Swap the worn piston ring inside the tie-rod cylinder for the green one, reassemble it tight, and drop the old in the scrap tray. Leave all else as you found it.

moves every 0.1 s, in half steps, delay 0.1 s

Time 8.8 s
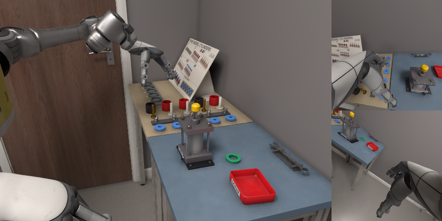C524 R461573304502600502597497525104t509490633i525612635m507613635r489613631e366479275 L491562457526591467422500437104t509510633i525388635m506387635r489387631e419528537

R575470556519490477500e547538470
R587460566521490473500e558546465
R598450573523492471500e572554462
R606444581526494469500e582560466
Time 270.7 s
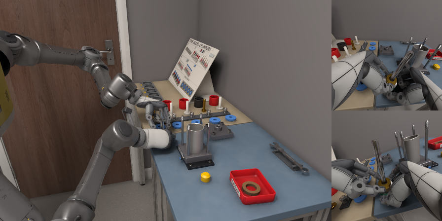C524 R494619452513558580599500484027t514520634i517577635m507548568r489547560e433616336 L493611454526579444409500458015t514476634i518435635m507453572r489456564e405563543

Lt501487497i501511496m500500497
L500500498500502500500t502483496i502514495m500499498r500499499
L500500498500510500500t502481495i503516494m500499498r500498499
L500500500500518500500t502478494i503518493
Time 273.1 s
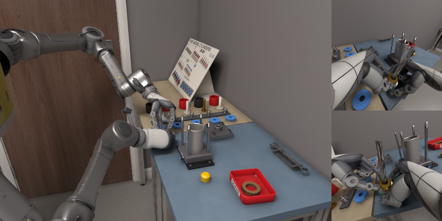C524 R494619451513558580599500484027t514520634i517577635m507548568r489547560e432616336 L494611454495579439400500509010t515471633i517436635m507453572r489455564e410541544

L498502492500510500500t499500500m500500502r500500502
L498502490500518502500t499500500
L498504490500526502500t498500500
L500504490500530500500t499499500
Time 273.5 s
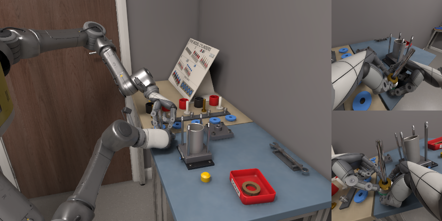C524 R494619451513559580599499484027t513519634i517577635m507548568r489547560e432616336 L494611454489578439402500518010t515471633i517436635m507453575r489456566e413536542

L500502490500526500500t499499500
L498502492502520500500t499499500
Lt499499500
L494502492t499499500
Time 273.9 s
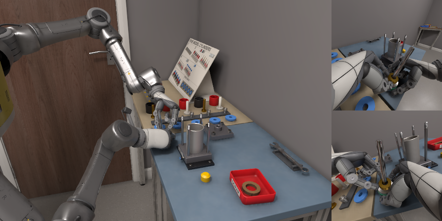C524 R494619451513558580599499484027t513519634i517576635m507548568r489547560e432616336 L495611454480579442406501534009t515470633i517437635m507453575r489456567e422522533

L494502492500502502500t499499500
Lt499500500
Lt499500500
R498498498500500500500 L498498498500500500500t499500500
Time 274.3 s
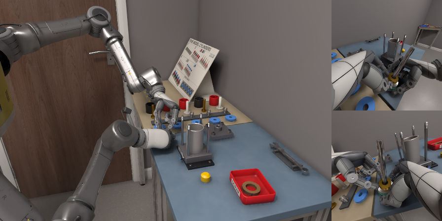C524 R494619451513558580599499484027t513519634i517576635m507548568r489547560e432616336 L495611454479579442406501534009t515470633i517437635m507453575r489456567e423520532

Lt499500500
Lt500496499i501507499
R500498500 Lt500496499
Lt500496499
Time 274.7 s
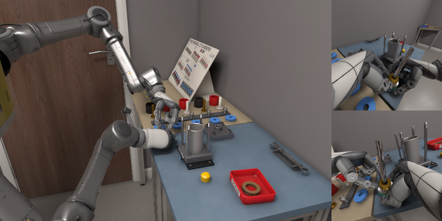C524 R494619451513559580599499484027t513519634i517577635m507548568r489547560e432617336 L495610454479578442406501534008t515470633i517438635m507453575r489456567e423520532

Lt500496499i501506498
Lt500496499
Lt500496499
Lt500496499
Lt500496499
Lt500496499
Lt500496499
Lt500496499
Lt500496499
Lt500496499
Rt506527494 Lt500496499
Lt500496499
Lt500496499
Lt500496500
Lt500496500
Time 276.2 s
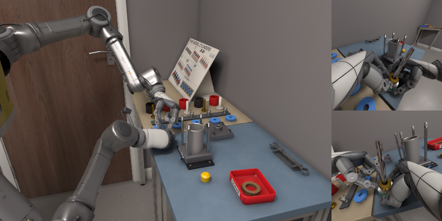C524 R494619451513559580599499484027t513519634i517576635m507548568r489547560e432616336 L495610455479578442406501534008t515470633i517438635m507453575r489456567e423520532

Lt500496499i501506498
Lt500496499
Lt500496499
Rt506527494 Lt500496499
Rt506527494i502476493 Lt500496499
Rt506527494 Lt500496499
Rt506527494 Lt500496499
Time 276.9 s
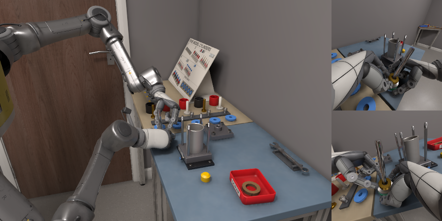C524 R494619451513559580599499484027t513519634i517576635m507548568r489547560e432616336 L495610455479578442406501534008t515470634i517438635m507453575r489456567e423520532

Rt507527494 Lt500496499
Rt506527494 Lt500496499
Rt506527494 Lt500496499
Rt506527494 Lt500496499
Lt500496499
Lt500496499
Lt500496499
Lt500496499
Lt500496499
Lt500496499
Lt500496499
Lt500496499
Lt500496499
Lt500496499
Lt500496499
Lt500496499
Lt500496499
Lt500496499
Lt500496499
Lt500496499
Lt500496499
Lt500496499
Lt500496499
L498498498t500496499
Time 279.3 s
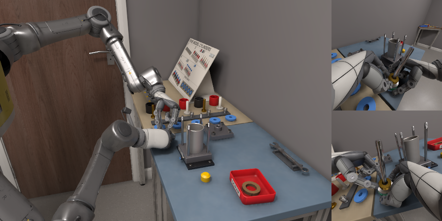C524 R494619451513558580599499484027t513519634i516576635m507548568r489547560e432616336 L495610455479578442406501534008t515469633i517438635m507453575r489456567e423520532

Lt500496499
Lt500497499
Lt500497499
L498498498t500497499
Lt500497500
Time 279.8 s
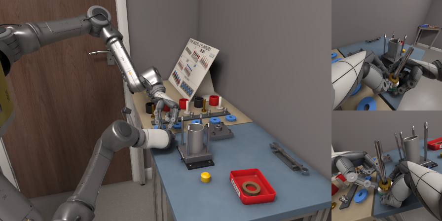C524 R494619451513558580599499484027t513519634i516576635m507548568r489547560e432616336 L495610455479578442406501534008t515469633i517438635m507453575r489456567e423520532

Lt500497500i501507498
Lt500498500
Lt500498500i501506499
Lt500499500i500502499
Lt500501500i500499500
hold
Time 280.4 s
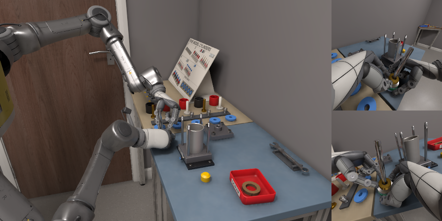C524 R494619451513558580599499484027t513519634i516576635m507548568r489547560e432616336 L495610455479578442406501534005t516467633i517439635m507453575r489456567e423520532

Lt500502500i500499500
Lt500502500i500499500
Lt500503500i500498500
Lt499508500i500492499m500500501r500500501
Lt498511500i499483499m500500502r500501503
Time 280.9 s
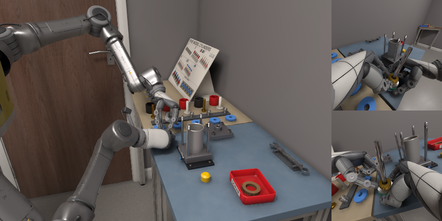C524 R494619451513559580599499484027t513519634i516577635m507548568r489547560e432616336 L495610455479578442406500534009t515469633i517436635m507453575r489456567e423520532

Lt498513501i499478499m500500502r500501503
Lt498508501i499487501m500500502r500501503
Lt499503501i500497501m500500503r500500502
Lt500499500
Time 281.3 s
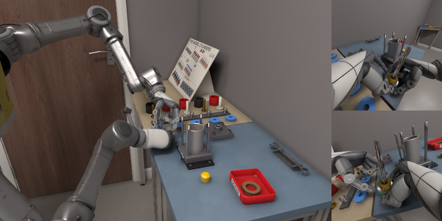C524 R494619451513558580599499484027t513519634i516577635m507548568r489547560e432616336 L495610455479578442406500534032t513482634i516416635m507453577r489457570e423520532

Lm500500502
Lt500498500
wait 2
Rt504527494 L495500488
Rt504527494 L491504480
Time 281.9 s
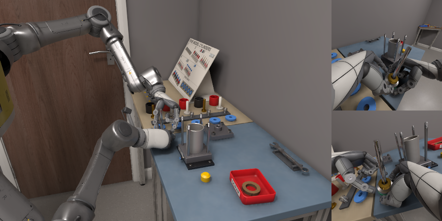C524 R494619451513559580599499484027t513519634i516577635m507548568r489547560e432616336 L495610455479578442406500534029t513480634i516418635m507453580r489456571e423520532

Rt504527494i504475493 L491504478502500500500
Rt504527494 L493502480
Rt504527494 L495502488
Rt503527494 L496500494
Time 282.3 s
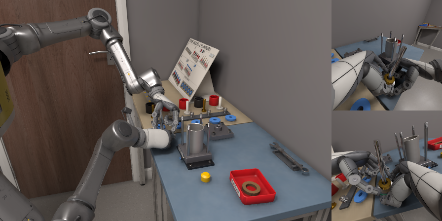C524 R494619451513558580599500484027t513519634i516577635m507548568r489547560e432616336 L494611451479579442406500534028t514480634i516419635m507453580r489456571e423522532

Rt503526494
Rt503526494 Lt500499500i500501500
Rt503526494 Lt501496500i500505500
Rt503526494
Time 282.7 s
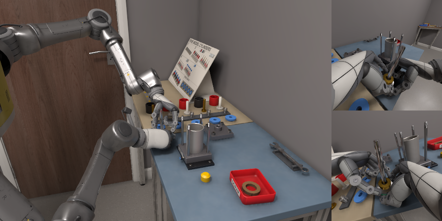C524 R494619451513558580599500484027t513519634i516577635m507548568r489547560e432616336 L494611450479579442406500534027t514480634i516420635m507453580r489456571e423523533

Rt503526494 Lt501495500i500505500
Rt503526494 Lt501496500i500505500
Rt503526494 Lt501496500i500505500
Rt503526494 Lt500501500i500505500
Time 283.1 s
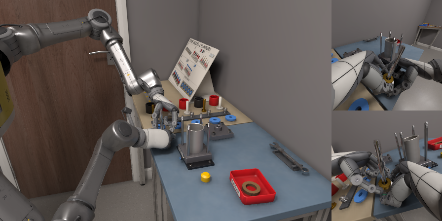C524 R494619451513558580599500484027t514520634i517577635m507548568r489547560e432616336 L494611450479579442406500534020t514475634i516426635m507453580r489456571e423523533

Rt503526494 Lt500499500i500501500
Rt503526494 Lt501493499i501505499m500500499r500500499
Rt503527494 Lt501487497i501510497m500500496r500500497
Rt503526494 Lt501486497i501512497
Rt503526494 L500500502t501487497m500500497r500500497
Rt503526494 L500500506t501486497i502513497m500500497r500500497
